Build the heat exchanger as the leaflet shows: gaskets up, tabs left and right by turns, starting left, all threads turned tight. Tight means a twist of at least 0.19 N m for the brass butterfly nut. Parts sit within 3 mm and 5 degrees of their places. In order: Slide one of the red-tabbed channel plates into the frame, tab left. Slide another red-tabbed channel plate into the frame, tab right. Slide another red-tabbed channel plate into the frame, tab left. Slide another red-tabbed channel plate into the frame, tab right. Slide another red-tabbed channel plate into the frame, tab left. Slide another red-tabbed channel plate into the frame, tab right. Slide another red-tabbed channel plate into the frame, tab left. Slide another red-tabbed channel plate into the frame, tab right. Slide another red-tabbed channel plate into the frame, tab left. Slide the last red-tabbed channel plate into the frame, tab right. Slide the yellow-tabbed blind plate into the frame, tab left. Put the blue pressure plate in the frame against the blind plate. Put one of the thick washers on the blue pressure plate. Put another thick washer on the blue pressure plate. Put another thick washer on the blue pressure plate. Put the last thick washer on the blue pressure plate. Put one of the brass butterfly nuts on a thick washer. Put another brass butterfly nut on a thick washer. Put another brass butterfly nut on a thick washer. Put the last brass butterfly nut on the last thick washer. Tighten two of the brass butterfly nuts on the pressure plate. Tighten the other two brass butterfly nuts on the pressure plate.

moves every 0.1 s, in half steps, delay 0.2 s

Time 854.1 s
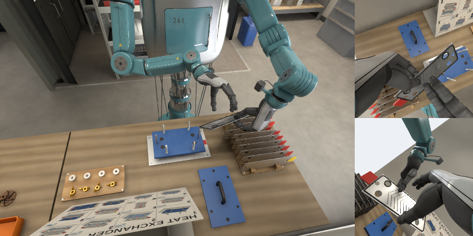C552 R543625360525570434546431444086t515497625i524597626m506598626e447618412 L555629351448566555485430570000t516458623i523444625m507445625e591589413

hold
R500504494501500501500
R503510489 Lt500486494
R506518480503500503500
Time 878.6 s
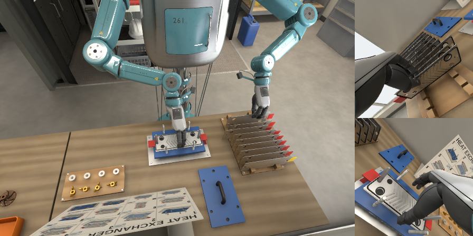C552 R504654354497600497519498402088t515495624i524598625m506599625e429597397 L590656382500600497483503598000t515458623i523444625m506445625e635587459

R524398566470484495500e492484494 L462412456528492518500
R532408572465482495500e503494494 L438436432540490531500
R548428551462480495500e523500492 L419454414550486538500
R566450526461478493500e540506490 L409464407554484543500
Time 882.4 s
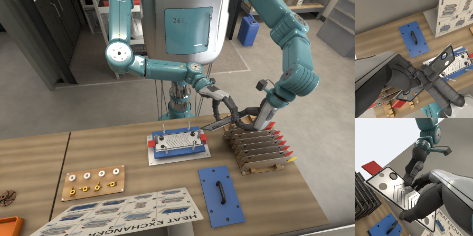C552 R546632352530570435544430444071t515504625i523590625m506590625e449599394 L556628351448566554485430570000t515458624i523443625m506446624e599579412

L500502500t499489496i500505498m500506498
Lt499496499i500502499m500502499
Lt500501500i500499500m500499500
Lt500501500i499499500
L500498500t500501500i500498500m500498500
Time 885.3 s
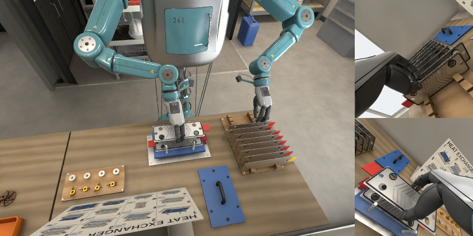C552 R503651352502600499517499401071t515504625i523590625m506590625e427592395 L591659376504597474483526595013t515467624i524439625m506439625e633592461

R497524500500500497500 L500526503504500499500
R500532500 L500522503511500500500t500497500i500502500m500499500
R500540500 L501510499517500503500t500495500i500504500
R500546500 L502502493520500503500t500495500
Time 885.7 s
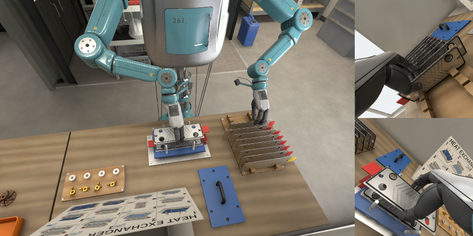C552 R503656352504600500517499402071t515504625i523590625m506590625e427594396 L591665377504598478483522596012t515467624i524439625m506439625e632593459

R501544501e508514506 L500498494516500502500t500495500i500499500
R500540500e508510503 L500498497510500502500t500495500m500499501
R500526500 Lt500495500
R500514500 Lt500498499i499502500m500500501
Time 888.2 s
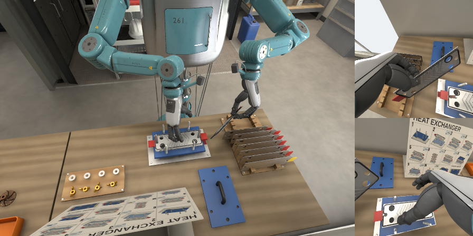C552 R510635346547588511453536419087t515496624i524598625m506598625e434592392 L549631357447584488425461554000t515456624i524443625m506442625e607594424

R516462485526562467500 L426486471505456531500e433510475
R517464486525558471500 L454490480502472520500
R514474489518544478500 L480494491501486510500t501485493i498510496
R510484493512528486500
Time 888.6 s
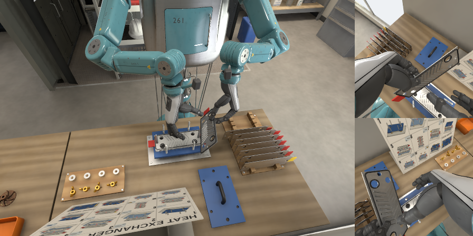C552 R514626341569572500435562456087t515496624i524598625m506598625e439593392 L531627349436570469423439522000t515456624i524443626m506442625e592596418

R504492496504514493500
hold
R500500500500500500500
hold
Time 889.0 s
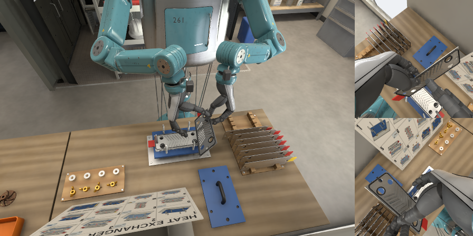C552 R516623340575566492435571473087t515496624i524598625m506598625e441594392 L529627348435569467424437518000t515456623i524443625m506442625e591597417

R500500500500500500500 L500500500
R504506502497504497500
R508512503496506496500
R517522503493508493500
R525528504492512491500
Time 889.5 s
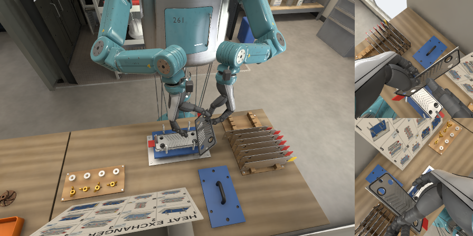C552 R517623340576565490435572474087t515496624i524598625m506598625e441595393 L529627348435569467424437519000t515456623i524443625m506442625e591597417

R527528502493510493500
R524524499496506496500
R517516498
R509508497499502499500
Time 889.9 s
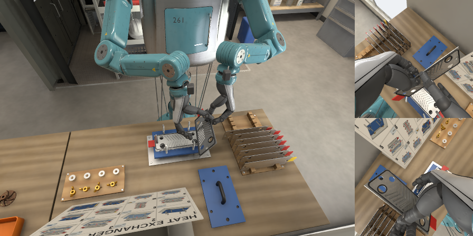C552 R522628340578560481437574475087t515496624i524598625m506598625e443599395 L529627348435569467424437519000t515456623i524443625m506442625e591597417

R504504499
hold
hold
hold
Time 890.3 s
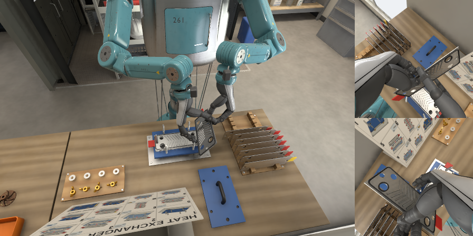C552 R524630340578559480438574475087t515496624i524598625m506598625e444600396 L529627348435569467424437519000t515456623i524443625m506442625e591597417

Rt500506500i500494500m500494500
Rt500511500i500489500m500488500
Rt500509500i500493500m500493500
Ri500499500m500498500
Rt500511501i500497501m500496500
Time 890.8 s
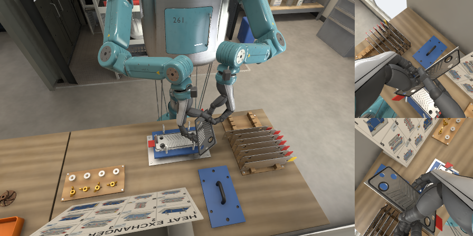C552 R524630340578559480438574475073t515502624i524590625m506590625e444600396 L529627348435569467424437519000t515456623i524443625m506442625e591597417

Rt501518500i499492500m500492499
Rt501518500
Rt501519499i499490500m500490499
Ri500490500
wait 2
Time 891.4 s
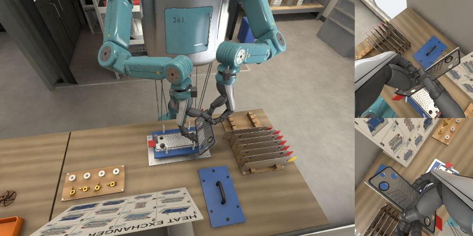C552 R524630340578559480438574475071t516504625i524590625m506590625e444600396 L529627348435569467424437519000t515456623i524443625m506442625e591597417

L500500500t501493497i499505498m500503499
L500502500t501500500i500501500m500501500
L500500500t500501500i500499500m500499500
Lt500501500i500498500m500498500
L500498500t500501500i500498500m500497500
L501496501t500502500i500497500m500497500
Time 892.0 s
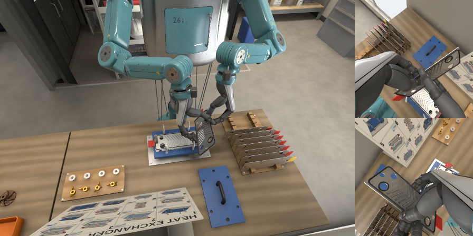C552 R524630339578559480438574475071t515504625i524590625m506590625e444600396 L529627348435568467424437519003t515459624i524442625m506441625e591597417

L510488505
R497500503499498501500 L521482511499500499500m500500499
R491504505496488507500 L541478517497508491500t500505500i500501500m500501500
R486508508492474515500e480488494 L557484523495518483500t500505501i500501500
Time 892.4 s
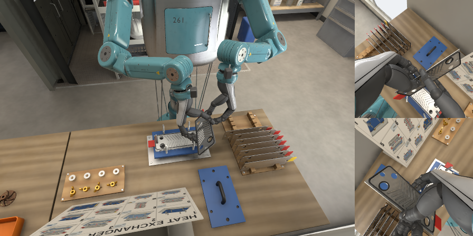C552 R524630340578559480438574474071t515504625i524590625m506590625e444600396 L531624349435569467424438519007t515461624i524439625m506438625e593596418

R480512511486458526500e476482489 L570502525490532469500t500505501m501501501
R476516515481444535500e473480489 L574524526486546459500
R474518516476436539500e473480492 L577536526484552451500
R474520516475434540500e475478494 L577540526483554450500
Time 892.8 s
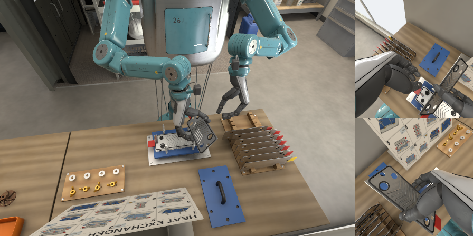C552 R519634342570571495437559449071t515504625i524590625m506590625e440597394 L545625354444579475420456541011t515466625i524440625m506440625e605594423

R474520516476434542500 L577542526483554450500m500499500
R474520519478436540500 L578542528485554449500
R475520521478436540500 L578542528485554449500t501501500
R475520521478434540500 L576544528483554450500e558480558
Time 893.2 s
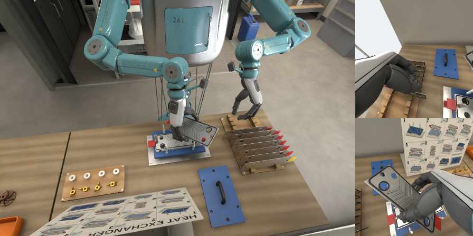C552 R513639347544589509457529414071t515504625i524590625m506590625e435593393 L563634360469593482433492574012t515466625i524440625m507439625e619590433

R478520521478434540500 L573546528484554451500e552478558
R478522521476436539500 L570550528484550454500i500499500e544484558
R480528519481446532500 L555562523488538464500
R484534515485460525500 L536570515492526477500
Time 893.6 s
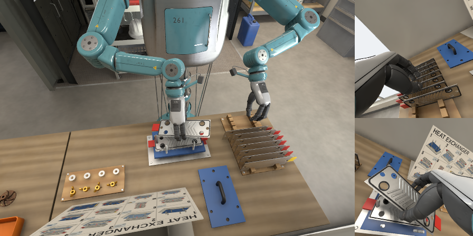C552 R507643350515599507493508401071t515504625i524590625m506590625e431590392 L578643366494598479465518592013t515467625i524440625m507439625e628587442

R490530507492478515500e496498501 L518560505496512487500
R497524503497490506500 L507544502499504496500
R500512500 L500522500
hold
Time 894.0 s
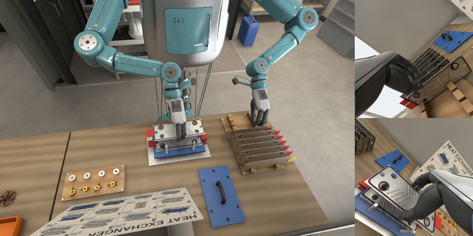C552 R504650353499600499518499402071t516504625i524590625m506590625e428590393 L585657368505596474484526595014t515467625i524439625m507439625e630590450

hold
hold
R500500500 L500506500
R500504500500502503500 L500514500
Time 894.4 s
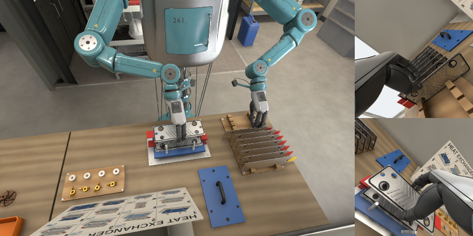C552 R503651353499600499518499402071t516504625i524590625m506590625e428590393 L585658368505596474484526595014t515467625i524439625m507439625e630590450

R500510500 L498524504
R500516500500500503500 L500530506
R500522500 L500528506504498502500
R500530500 L498522504510498502500t500496500
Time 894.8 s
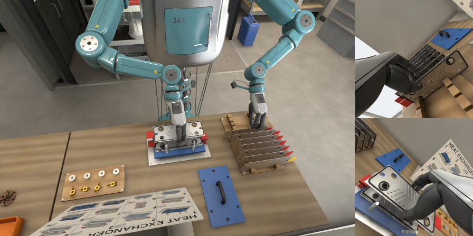C552 R503653353497600499517499402071t516504625i524590625m506590625e429591393 L585662369505596474484526595014t515467625i524439625m507439625e629593450

R500538500 L500512497517500503500t500494500
R500544500 L502504493523500503500
R500544500 L502498493517500503500t500495500
R500538500 L500498497510500502500t500495500
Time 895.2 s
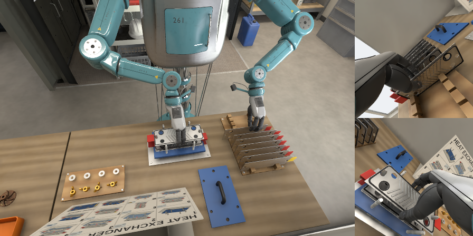C552 R503661353497600499518499402071t516504625i524590625m506590625e431595395 L585665369503599485482515597008t515462625i524439625m506439625e628592447

R500524500e508504500 Lt500498499i500502500m500501500
R501512501 Lt500493497i499505499m500504499
Lt501487495i499508498m500507498
Lt501483493i498509497m499508497
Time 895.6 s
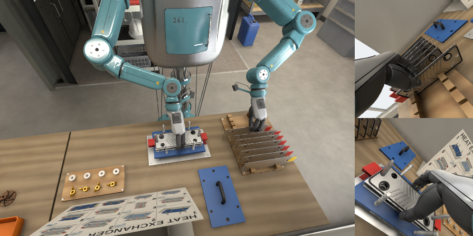C552 R503667353497600499518499402071t516504625i524590625m506590625e432596395 L585665369502599489482511598002t516458624i524441625m506441625e628591446

Lt502485494m499508497
R500500500
Rt501514500i499493501m500493500 L500496500
R500500500501500501500t500505500i500498500m500498500 L500490500503500500500
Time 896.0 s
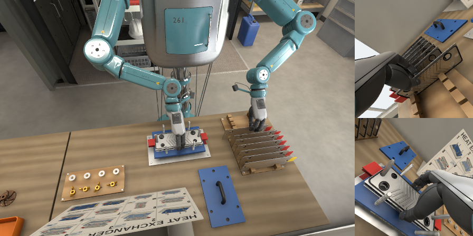C552 R503667353497600499518499402071t516504625i524590625m506590625e432597395 L585665369502599490482511598000t515456623i523443625m506443625e628591446

Rt500499500i500501500m500501500 L500478497507500502500e506478489
R500494500t500499500i500501500m500501500 L500456497511500503500
R499484501t500498500i500502500m500502500 L500432497514500503500
R499456501t500498500i500502500m500502500 L496410496514500503500
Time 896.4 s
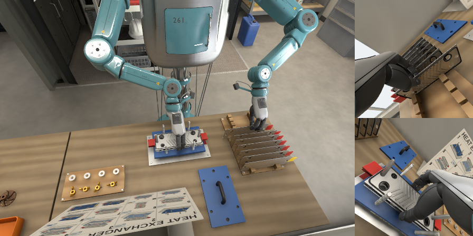C552 R503666353496600499518500402075t515502624i524592625m506592625e432596395 L585661369501600494482506598000t515456623i523443625m506443625e629587444

R501426504497500500500t500495500i500505500m500505500 L489400491515498508500
R508400520490496498500t500495500i500505500m500505500 L470412476525494518500
R514388539483490497500t500496500m500504500e478462488 L450430462537488528500
R521388560473486495500e482468490 L429448448550486538500
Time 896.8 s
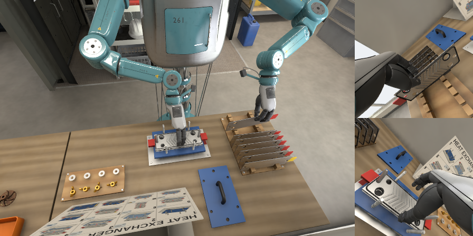C552 R504652354497600496519496402084t515498624i524596625m507596625e429592394 L582642367494600507480492598000t516456623i523443625m506444624e630578440

R528398573468482495500e496482493 L420462444557484543500
R542418565463480493500e517496492 L419470447555484544500
R558436544461478493500e537502490 L426474451550484541500
R583462512458476493500e556508489 L445482462539488532500
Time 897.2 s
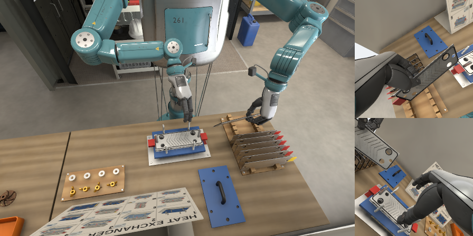C552 R510630367504596473530473408087t515496624i524598625m507598625e428587392 L565632357464584541479450584000t516456623i523442625m506444624e615575421

R601484485454476492500e567512489 L464488476525492521500
R607496471455476490500e568514493 L483494488512494510500
R601500468456476492500e564512498
R579502473468480495500 Lt500485494
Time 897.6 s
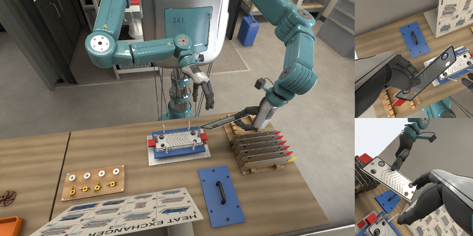C552 R530624365516582446541444428087t515496624i524598625m507598625e441590390 L555628351447566554485430570000t516456623i523442625m506444624e601575412

R551504482479486495500
R524502491489494497500
R509502497
hold
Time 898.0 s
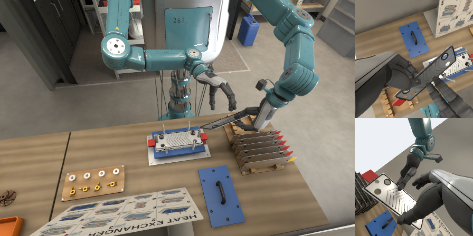C552 R543624360525571434546431444087t515496624i524598625m507598625e449591390 L556628351447566554484430570000t515456624i523442625m506444624e601575412

hold
R500506494
R502512487
R506520480501500499500
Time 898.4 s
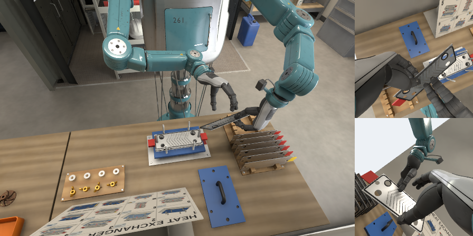C552 R543625360525571434546431444087t515496624i524598625m507598625e449591390 L556628351447566554484430570000t515456624i523442625m506444624e601575412

R508526473
R509528472
R508524476e511502500
R506516486
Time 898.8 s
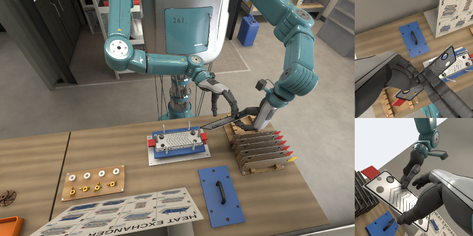C552 R545630354525571434545431443087t515496624i524598625m507598625e451593391 L556628351447566554484430570000t515456624i523442625m506444624e601575412

R503508492
hold
R500502500
hold
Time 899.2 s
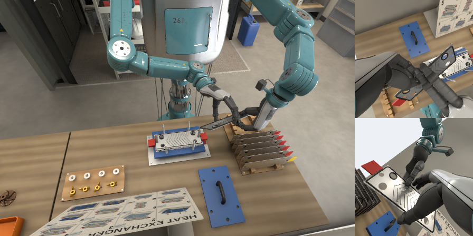C552 R546632352525571434545431443087t515496624i524598625m507598625e452593391 L556628351447566554484430570000t515456624i523442625m506444624e601575412

hold
Rt500503500i500497500m500497500
Rt500508500i500491500m500492500
Rt500509500
Rt500505500i500498500m500497500
Rt500510501i500496501m500496500
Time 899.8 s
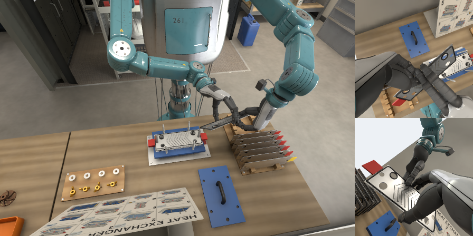C552 R546632352525571434545431443074t516502624i524591625m506591625e452593391 L556628351447566554484430570000t515456624i523442625m506444624e601575412

Rt500517501i499492501m500493500
Rt501517500m500492499
Rt501518499i499490500m500491499
Rt501517499
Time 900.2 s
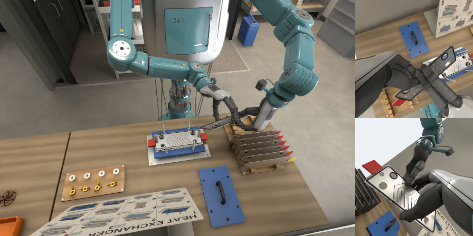C552 R546632352525571434546431443071t515505625i524591626m507591625e452593391 L556628351447566554484430570000t515456624i523442625m506444624e601575412

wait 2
L500502500t500489496i500506498m500504498
Lt500496498i500502499m500501499
Lt500501500i500499500m500499500
L500498500t500501500i499499500m500499500
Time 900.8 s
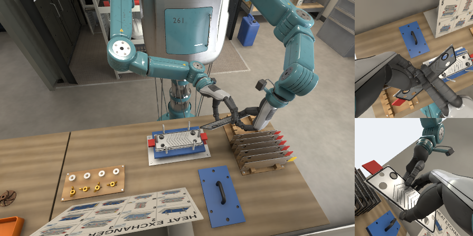C552 R546632352525571434546431443071t515504625i524590626m507590625e452593391 L556629351447566554484430570000t515457624i523442625m506444624e601575412

Lt500502500i499498500m500498500
L501496499t500502500i500498500m500498500
L510488490t500503500i500497500m500497500
R494500500503502500500 L520480484499502499500
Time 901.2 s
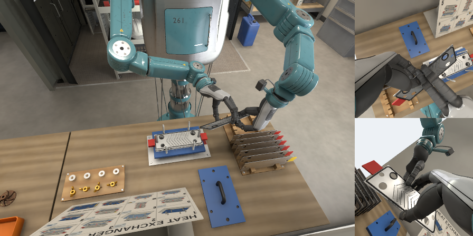C552 R546632352525571434545431443071t515504625i524590626m507590625e452593391 L556628351447566554484430570004t515459624i523440625m506441624e601575412

R472506499513506502500 L537482487487504493500t500505500i500499500
R449514499524512502500 L553492494474504484500t500505500i501501500m500501500
R425520496539520504500e449484496 L560512512461504473500i501502500
R408526496551524507500e439476494 L563532529453506468500t500503500m500500501
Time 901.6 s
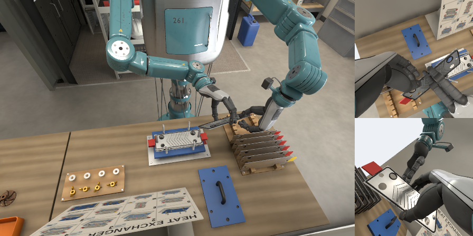C552 R542633352523575438544435438071t515504625i524590626m507590625e448593391 L562625348451571550483436575010t515463624i523438625m506439624e605573414

R391530495559528510500e432472495 L567546542444510464500
R379536494565532510500e428470499 L569554547439512461500
R390538494561530509500e438474504 L566556550439512461500
R414540496549524506500e455484507 L562556548440510463500t500500501
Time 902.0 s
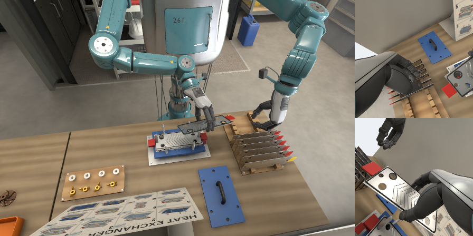C552 R520641352509594468533467411071t515504625i524590626m507590625e434588390 L577634354474594521476472593013t515467624i524439625m506439625e625575431

R442538497534516504500e473494506 L555562541447510467500
R468532498517508503500 L542572530460508475500
R487520498 L528574518475504482500
R499510499 L513558507489502491500
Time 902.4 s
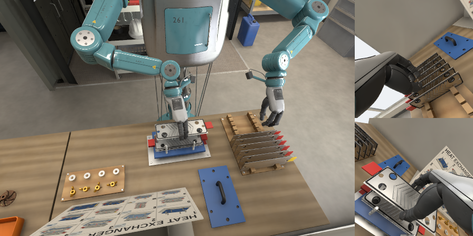C552 R504649353502600499519499402071t515504625i524590626m507590625e427586392 L591647362499598483481517597013t515467625i524440625m506439625e633583448

R500502500500500500500 L504536502
L501516499
L501504499
hold
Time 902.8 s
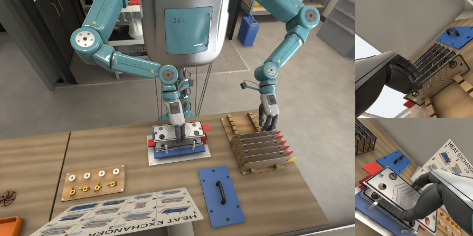C552 R503651353502600500519500402071t515504625i524590626m507590625e427587392 L593658363504597475484525595013t515467625i524440625m506439625e631588450

hold
R500500500501500499500 L500506500
R500502500502500496500 L499514501499500499500
R499508499500500494500 L498524504e494508497
R497514497500500494500 L498530504
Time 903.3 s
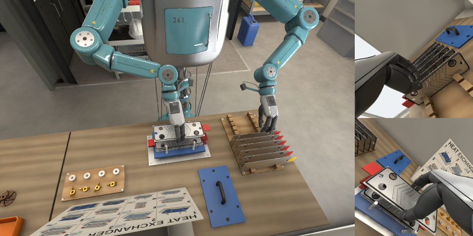C552 R503651353503600501519500402071t515504625i524590626m507590625e426587392 L593659363505597475484526595013t515467625i524440625m506439625e631589450

R499522499 L500526503504500502500
R500528500 L500522503510500502500t500496500i500499500
R501536501 L500512497517500503500t500494500
R500540500 L500504494520500503500t500494500
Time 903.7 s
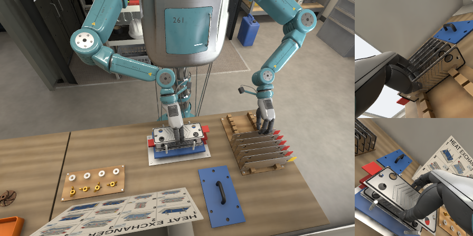C552 R503656352505600501519500402071t515504625i524590626m507590625e426589393 L593665364504597478484523596012t515466625i524439625m506439625e629590449

R500540500 L500498494517500503500t500494500
R500534500 L500498497510500502500t500497499i500501500m500502500
R501522501e506506500 Lt501492497i499505499m500505499
R500512500 L501500499t501487494i499508498m500507497
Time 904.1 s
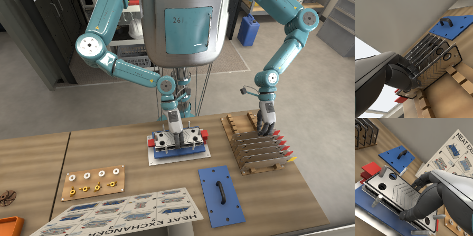C552 R503664352505600501519500402071t515504625i524590626m507590625e428593395 L593665364502599489483511598005t515459625i524439625m506440625e629588445

Lt502484493i499509497m500509496
L500498500i499507498
hold
hold
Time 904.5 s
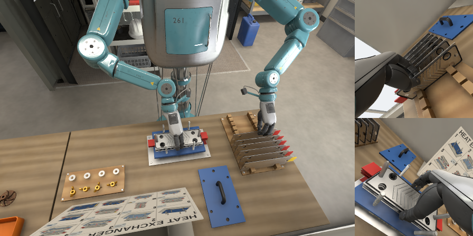C552 R503666352505600501519500402071t515504625i524590626m507590625e428593395 L593665364502599489483511598000t516456623i524442625m507443625e629588445

R500500500t501514500i500494500m499494500 L500490500503500500500
Rt500505500i500498500m500498500 L501476499507500502500
R500496500t500499500i500501500m500501500 L500452497513500502500
R500486500t500499500i500501500 L499430499514498503500e513452488
